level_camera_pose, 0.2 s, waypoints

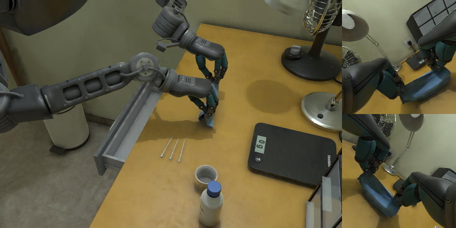R 100 592 608, 39 92 -5, 92 -39 -8, 0, tips 15 42 125, 22 49 125, 4 51 126, -13 47 122. L 140 576 721, 35 92 -20, -84 40 36, 0, tips 15 -33 124, 22 -47 124, 4 -45 125, -12 -47 122. Base. Camera 1561, 0 71 70, 100 0 0
R525648402539592495592461492000t500500500i500500500m500500500r500500500 L535644430535592480416540536000t500500500i500500500m500500500r500500500 B500500500

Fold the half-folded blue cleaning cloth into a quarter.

R521649403537593496592463491000t501513496i498492497m500496498 L531645432533593481415538536000t501491497i499506498m499502499r500499500
